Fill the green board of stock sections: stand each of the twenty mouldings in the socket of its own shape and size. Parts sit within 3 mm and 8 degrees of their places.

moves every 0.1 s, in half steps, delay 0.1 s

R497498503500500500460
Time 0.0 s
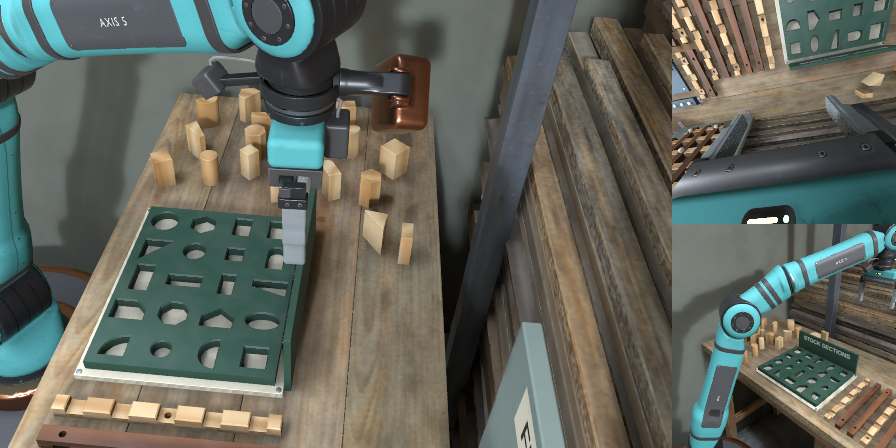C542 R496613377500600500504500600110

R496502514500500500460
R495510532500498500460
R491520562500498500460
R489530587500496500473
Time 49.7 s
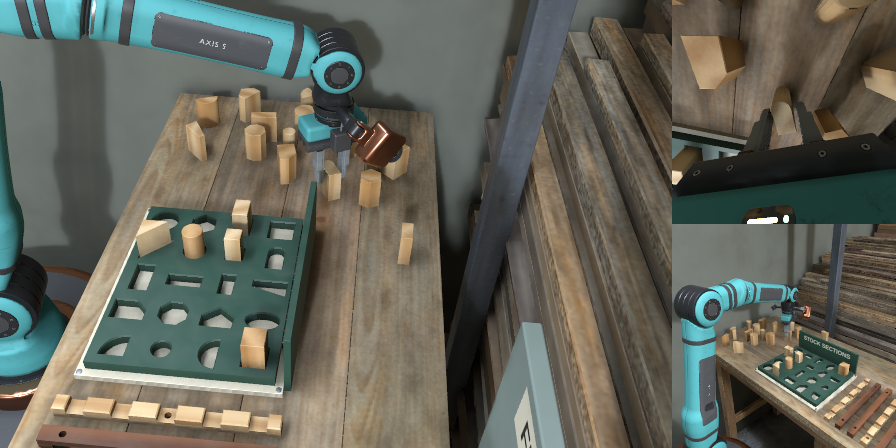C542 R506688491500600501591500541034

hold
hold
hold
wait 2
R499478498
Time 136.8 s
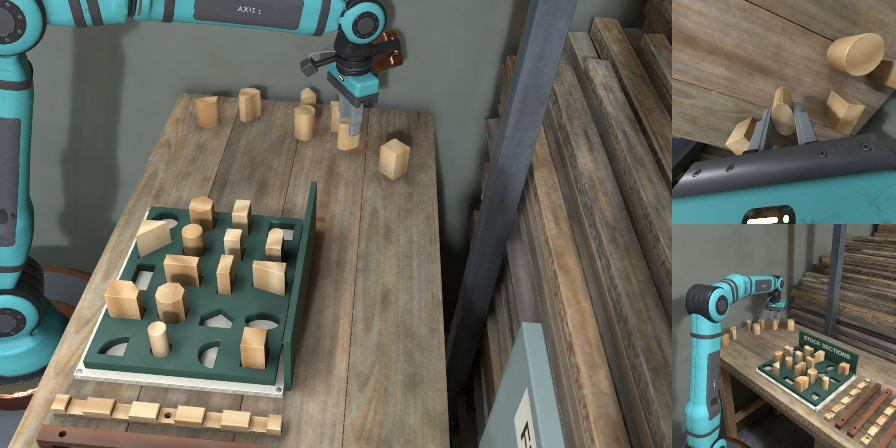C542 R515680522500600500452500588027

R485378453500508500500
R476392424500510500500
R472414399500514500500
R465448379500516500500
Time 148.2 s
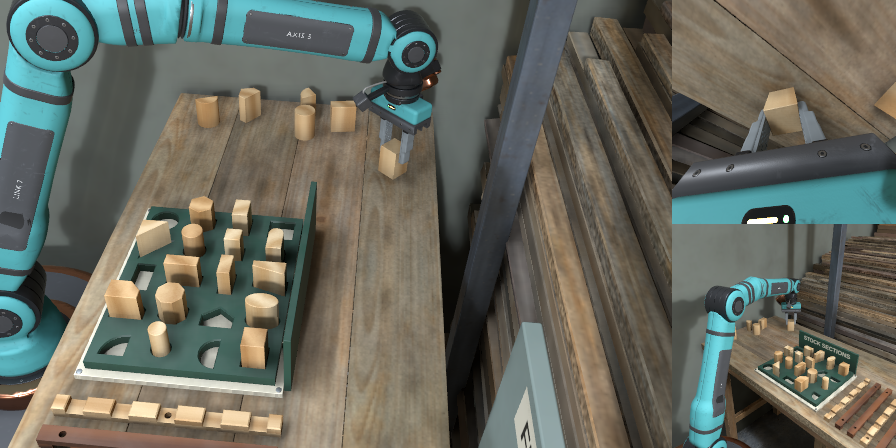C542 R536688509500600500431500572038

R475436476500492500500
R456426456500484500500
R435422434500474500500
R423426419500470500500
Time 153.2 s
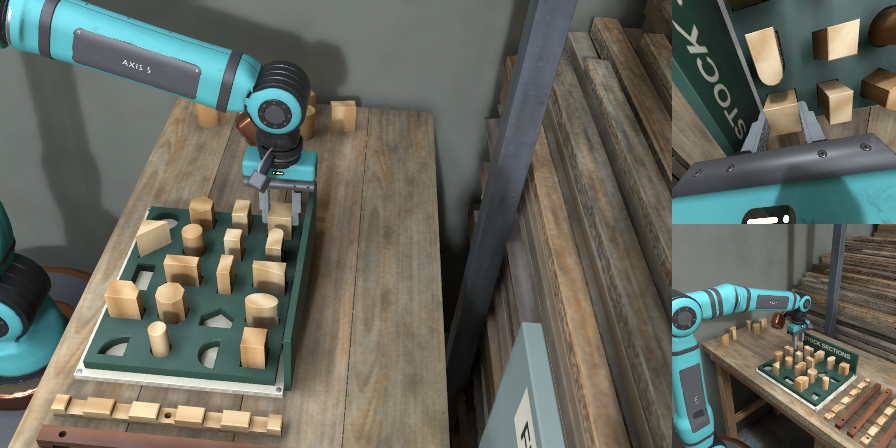C542 R486685458500600500400500508039

hold
hold
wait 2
R498478501
R498456504500502500500
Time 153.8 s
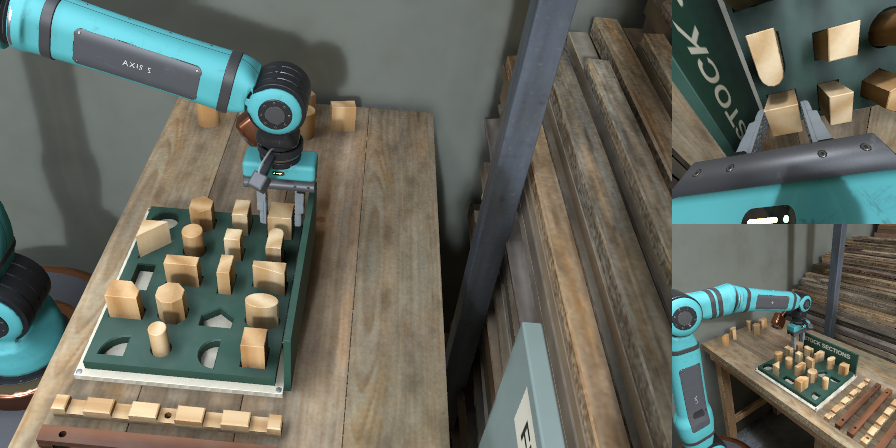C542 R486685457500600500400500508046

R500426516500508500500
R500412534500516500500
R505418566500530500500
R506436596500544500500
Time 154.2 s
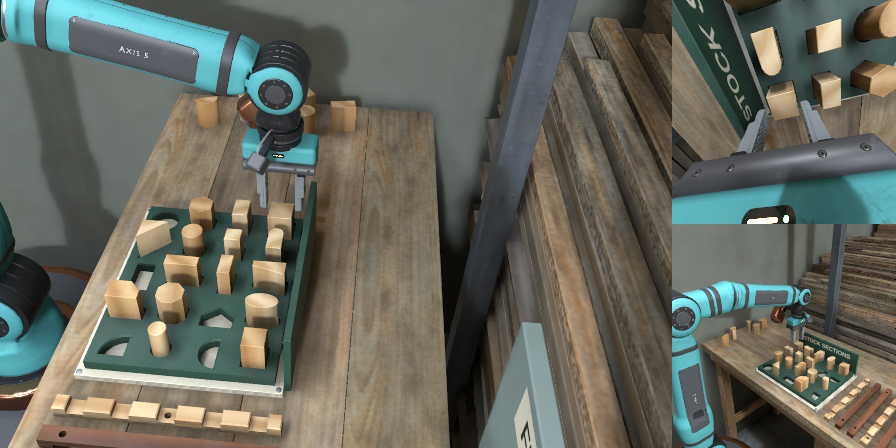C542 R486676459500600500401500512046

R508466620500556500500
R508490633500562500500
R509508637500564500500
R509514637502564499500
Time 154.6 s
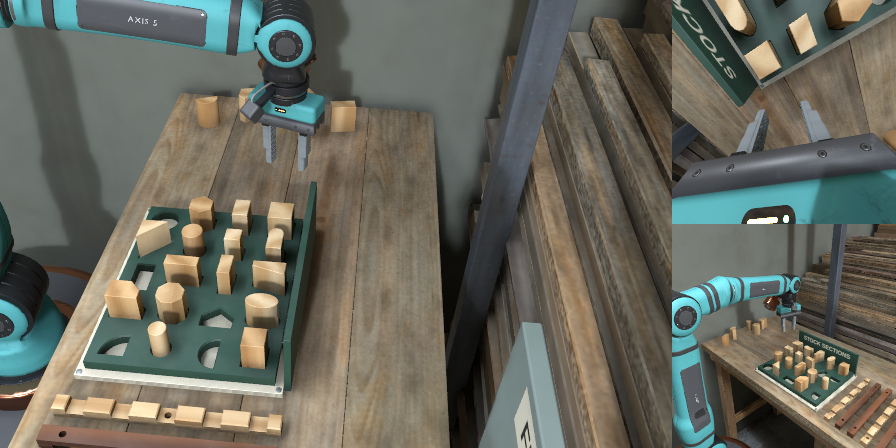C542 R488668477500600500408500539046

R509516637502564499500
R508516636502564499500
R509516637502564499500
R509516637502564499500
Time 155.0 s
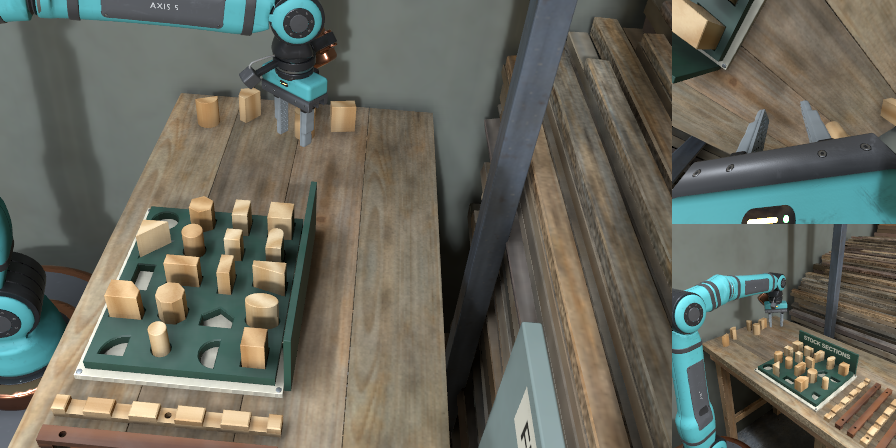C542 R490671500500600499429500570046

R508518639502564499500
R508520636502564499500
R507522621502558499500
R507524603503550500500
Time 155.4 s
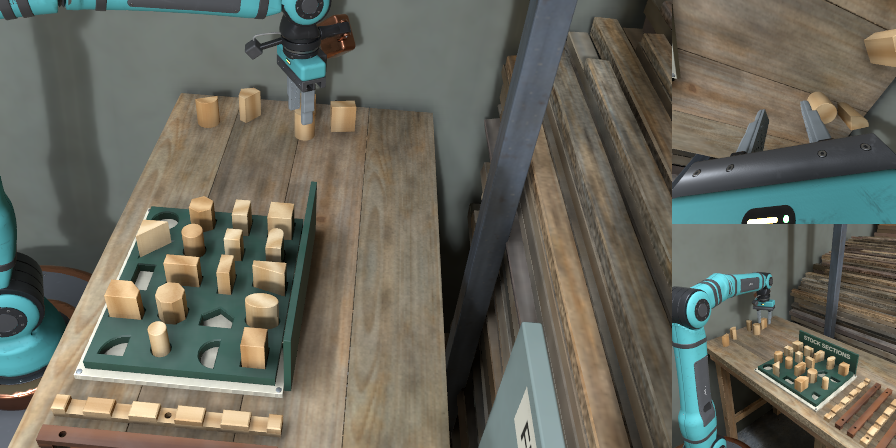C542 R491674522500600499459501591046

R504524574503536500500
R502522547503522500500
R499516524500512500500
hold
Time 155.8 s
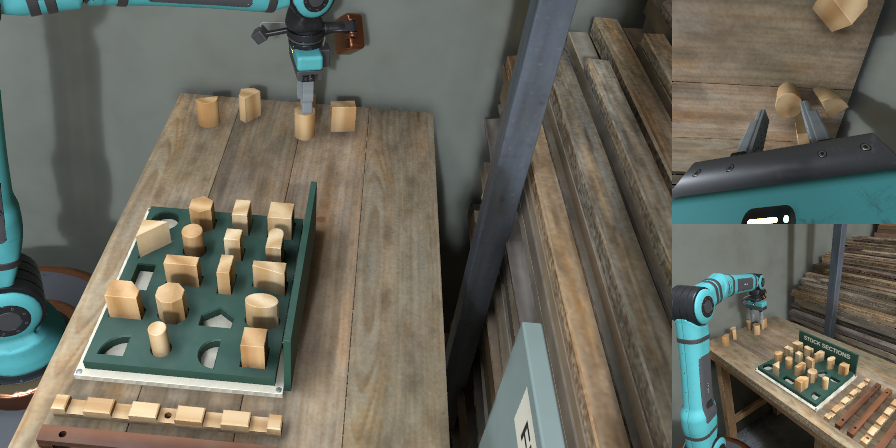C542 R493678537500600500482500598046

hold
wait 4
R499496496
hold
hold
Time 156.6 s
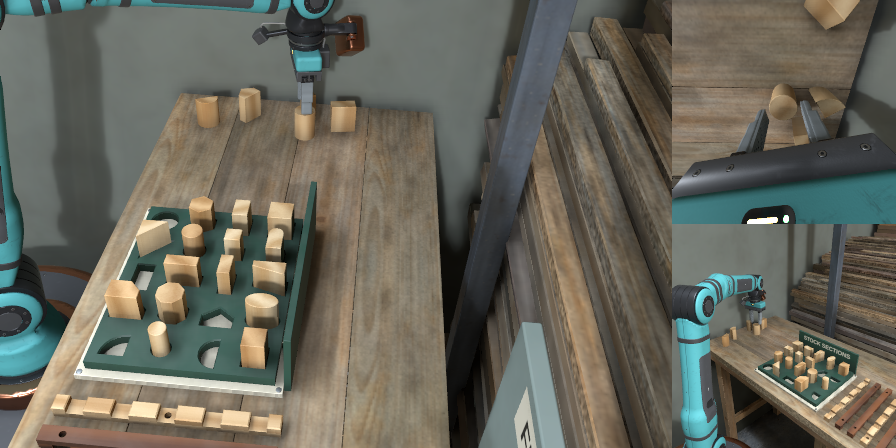C542 R493679538500600500484500599046

hold
hold
R499498498502500499506
hold
hold
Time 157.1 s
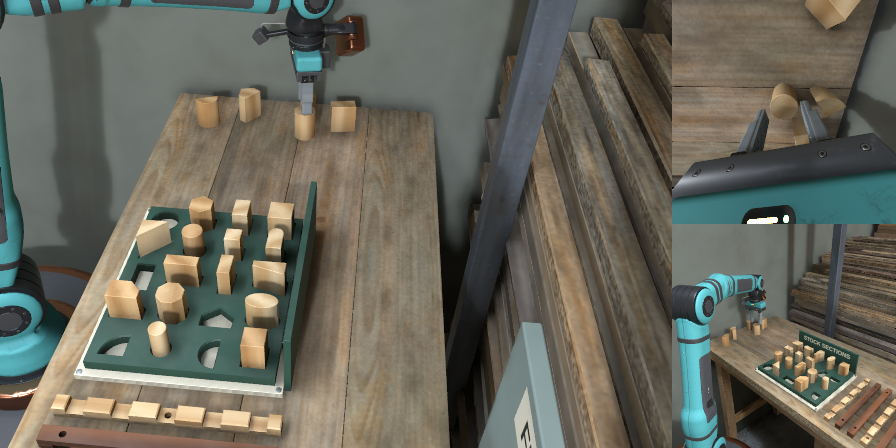C542 R493679538500600500484500599052

hold
R496506498
R497524500
R497538500
R499540498
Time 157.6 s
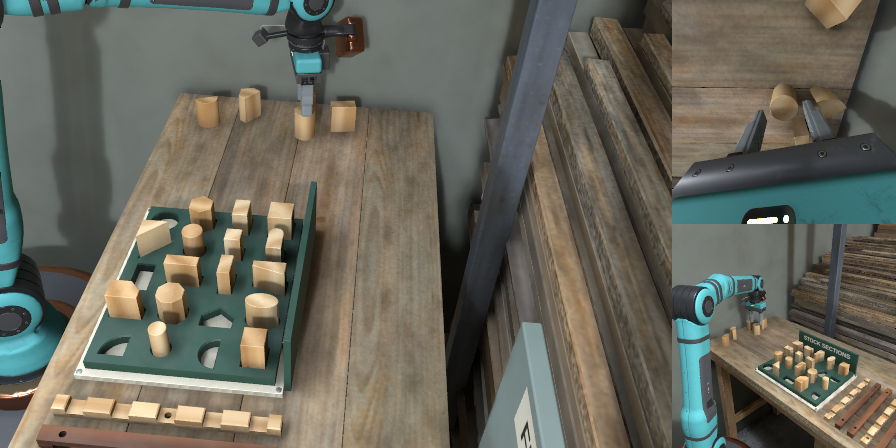C542 R493681538500600500484500599052

R499532498
R497520497
R499510498
hold
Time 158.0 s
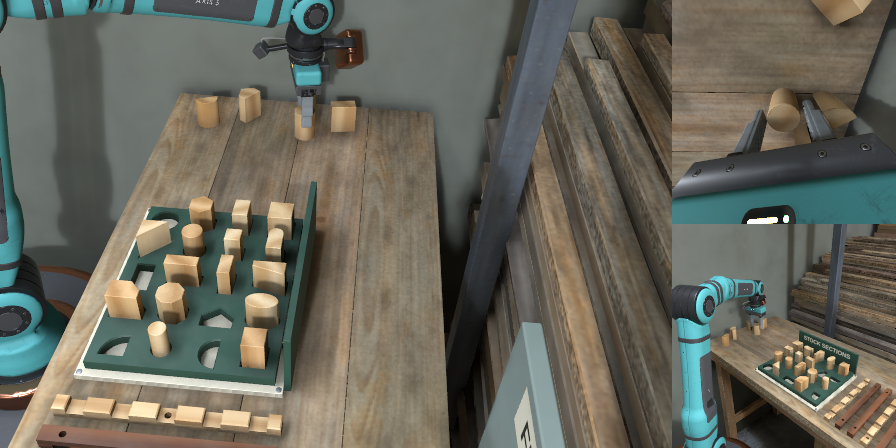C542 R493687538500600500484500599052

hold
hold
R499498498500500500460
R499498498500500500460
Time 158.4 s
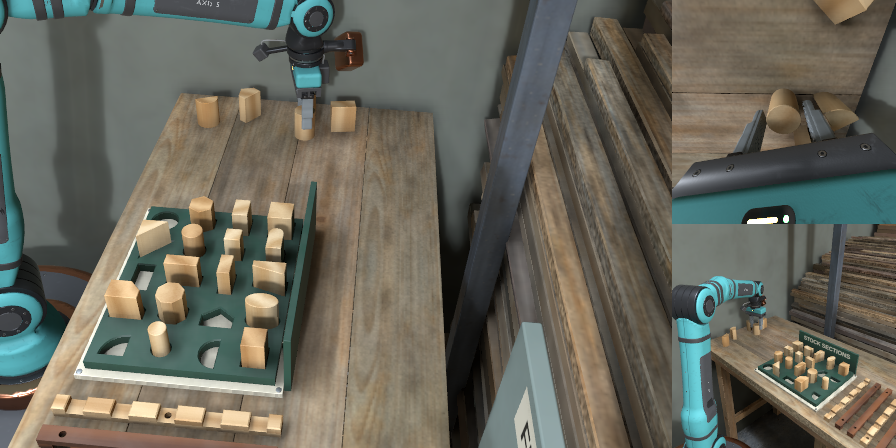C542 R493688538500600500484500599052

R499498498500500500460
R497498497500500500490
R497498497500500500490
R497498497500500500490
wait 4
R497478497
R492460491
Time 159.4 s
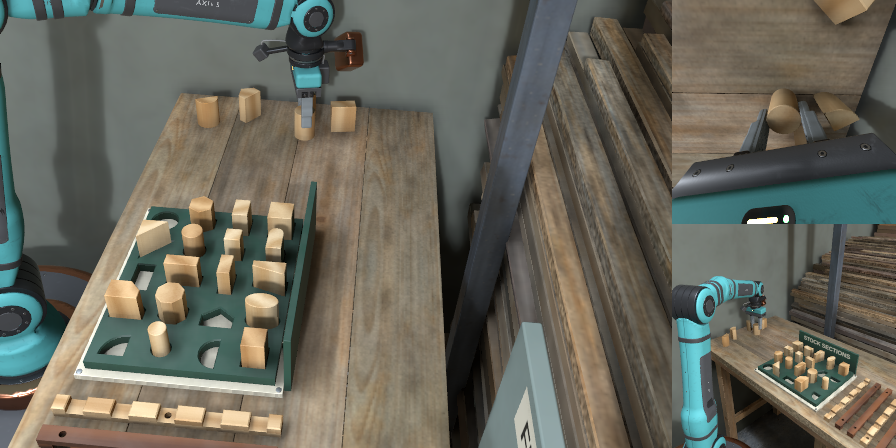C542 R493688538500600500484500599041

R476448468500496500500
R457450442500494500500
R439460416500490500500
R426472400500490500500
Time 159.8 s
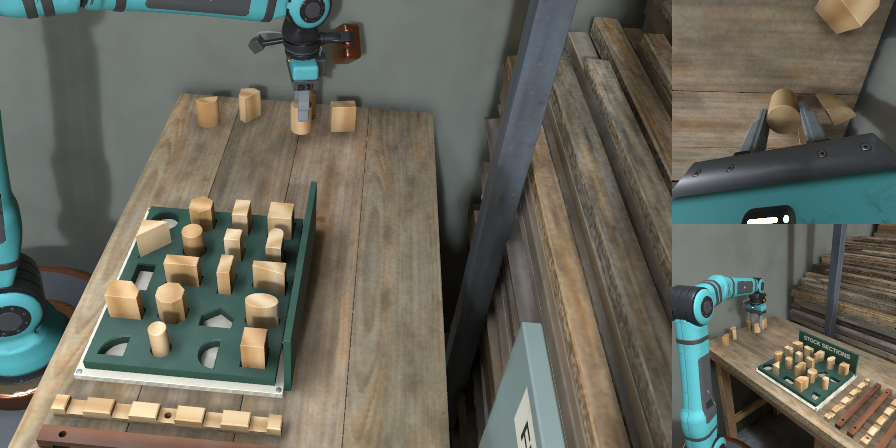C542 R490681534500600500482500598041

R420482393500490500500
R418488391500490500500
R420490390500488500500
R420492390500488500500
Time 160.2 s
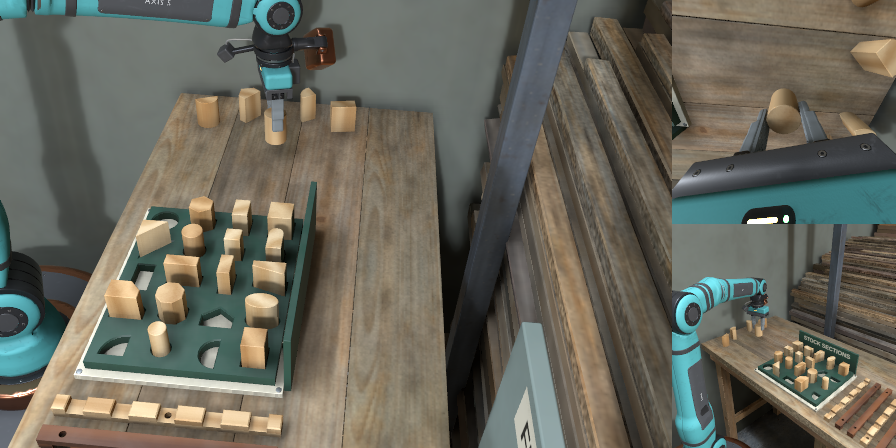C542 R478678518500600501477499597041

R420492390498488501500
R420490390497488500500
R421490391497488500500
R418490391500490500500
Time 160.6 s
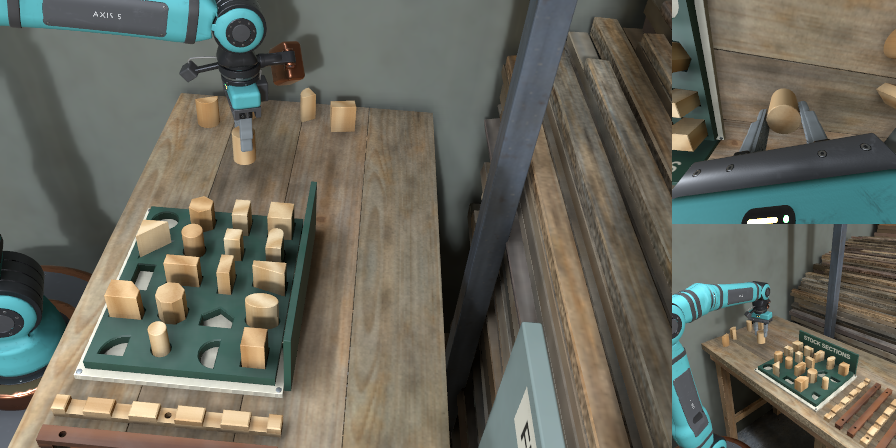C542 R465677500500600501470499595041

R418492391500490500500
R418492391500490500500
R421494391497488500500
R422496393497488500500
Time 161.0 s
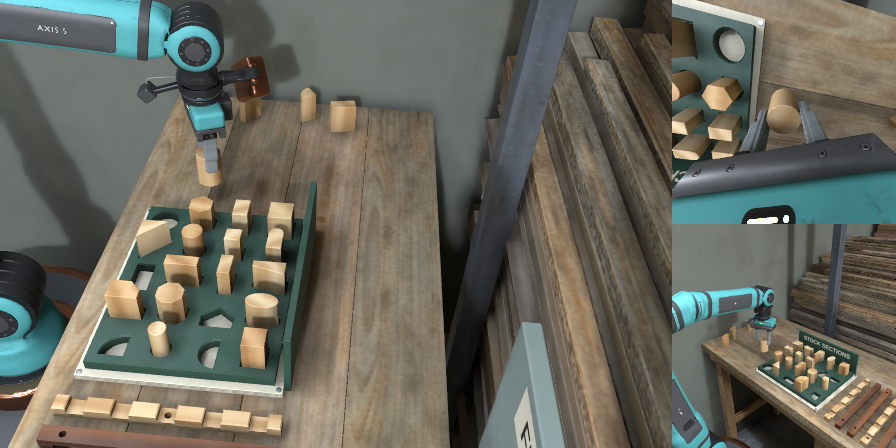C542 R451676482500600501464499593041

R428502403498490501500
R439510416498492501500
R459520443
R477526469
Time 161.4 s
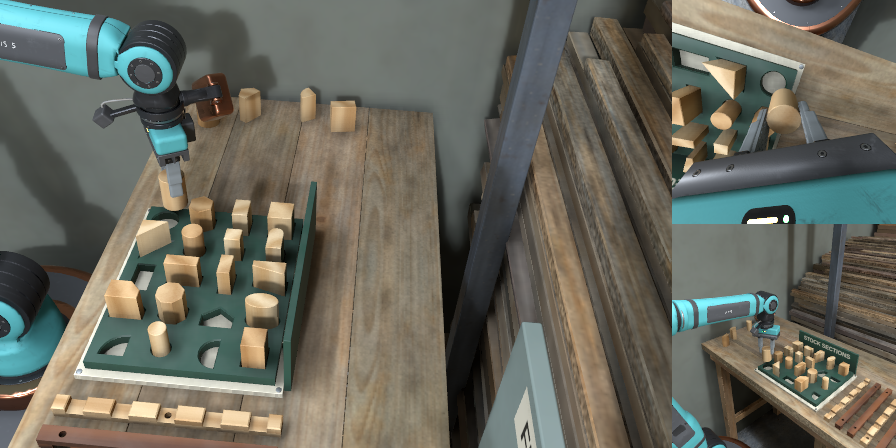C542 R439676465500600501458499591041

R491520489
hold
hold
hold
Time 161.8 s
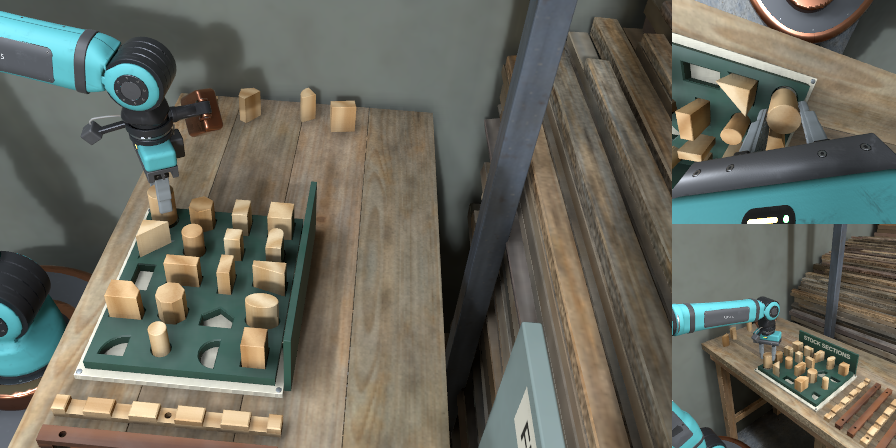C542 R436680461500600500458500591041

hold
hold
R498498501
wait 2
R498500501
R498502501
R498504501
R498508501
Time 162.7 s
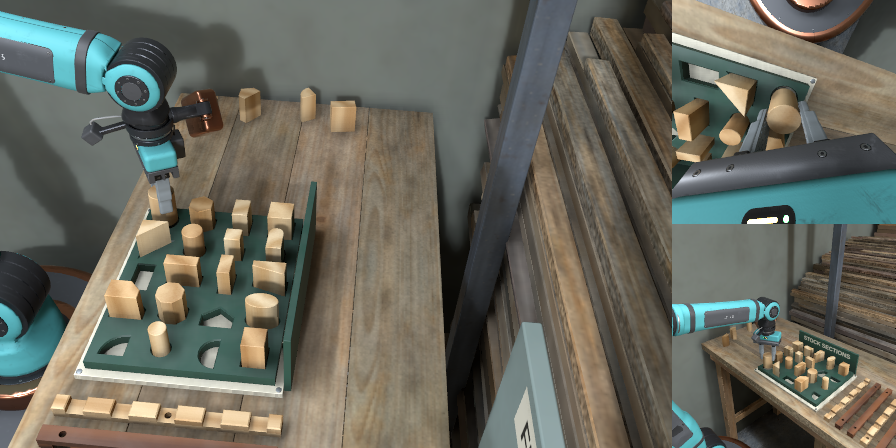C542 R437680462500600500458500591041

R497510500
R497512500
R497512500
R498514501
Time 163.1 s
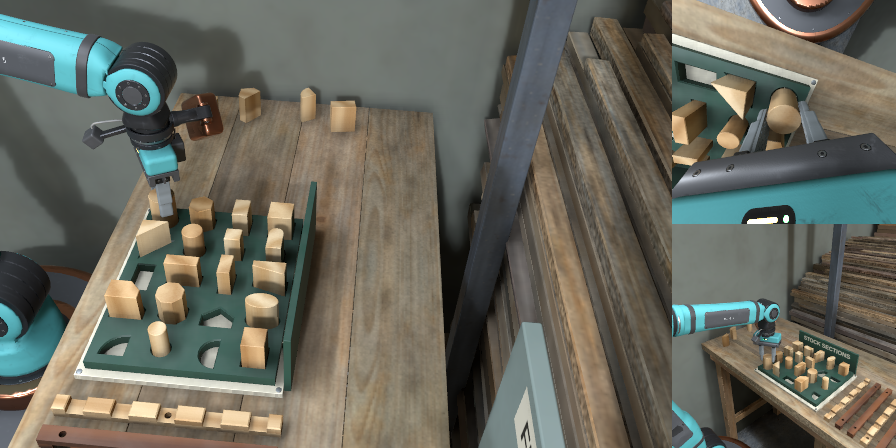C542 R437682462500600500458500591041

R498514501
R498514501
R497510500
hold
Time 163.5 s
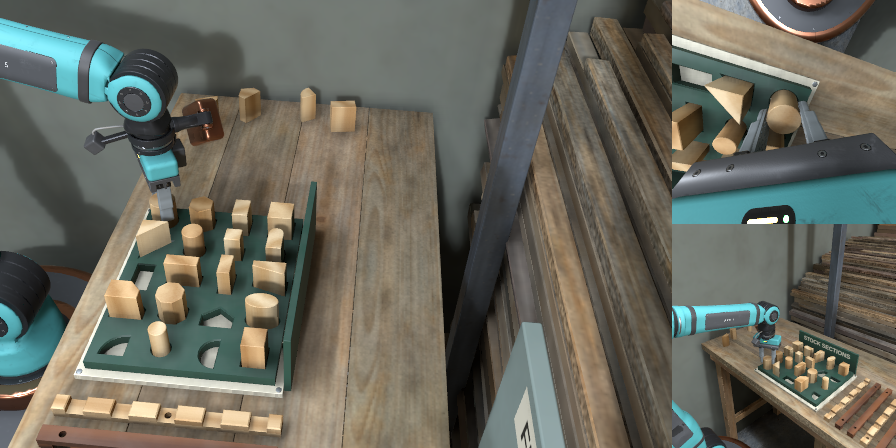C542 R437685462500600500458500591041

hold
R498498501
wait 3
R497498500500500500513
hold
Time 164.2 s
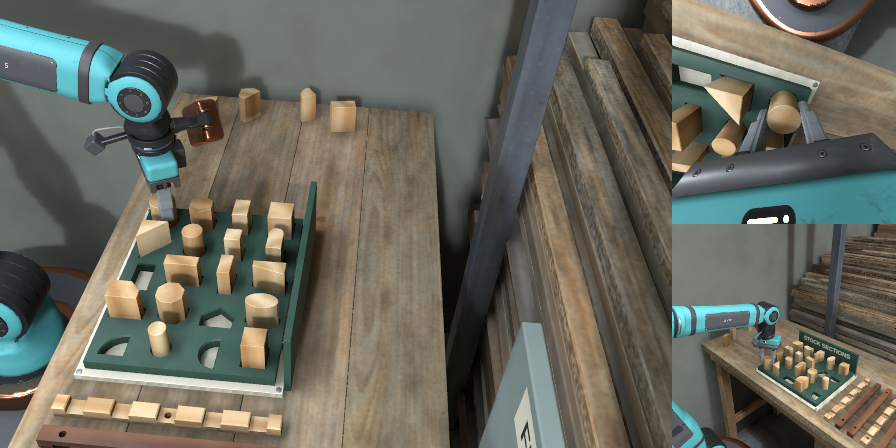C542 R436685462500600500458500591041

hold
R500498500
hold
hold
hold
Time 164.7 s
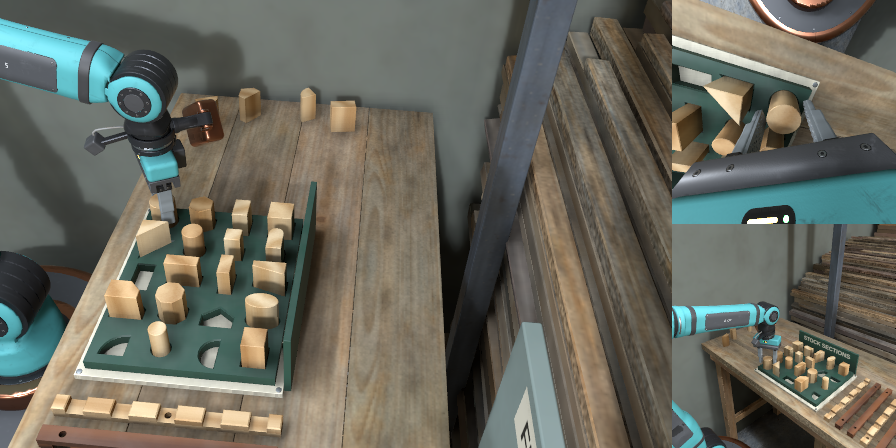C542 R437685462500600500458500591054

R498480501
R498458501
R502428509502494499500
R504412520500486500500
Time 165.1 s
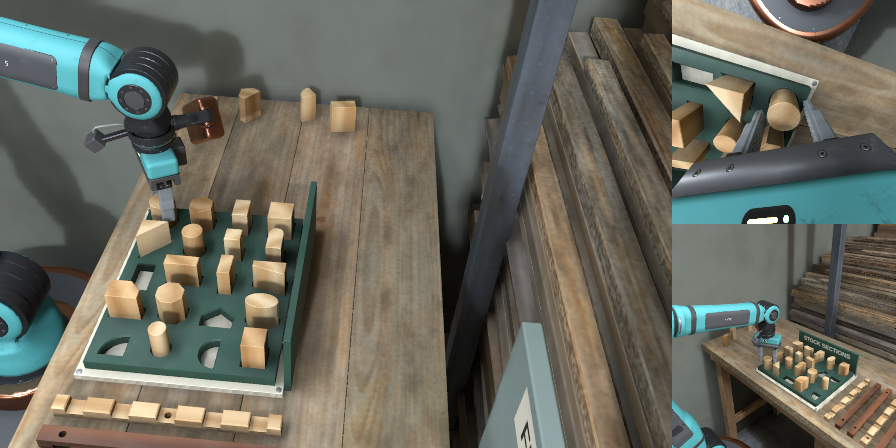C542 R437683462500600500458500591054

R515422553500466500500
R523446585500446500500
R530476610500432500500
R531494620500426500500
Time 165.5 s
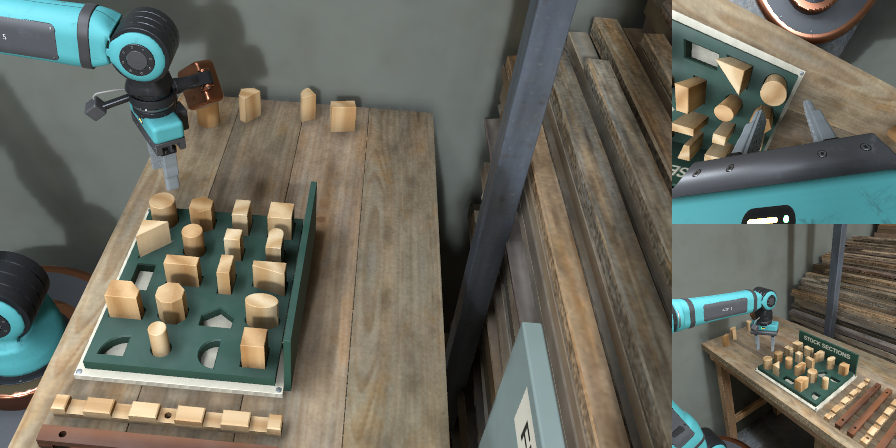C542 R439670469500600500444500583054

R532504621500424500500
R533508623503424500500
R533510623503424500500
R532512624503424500500
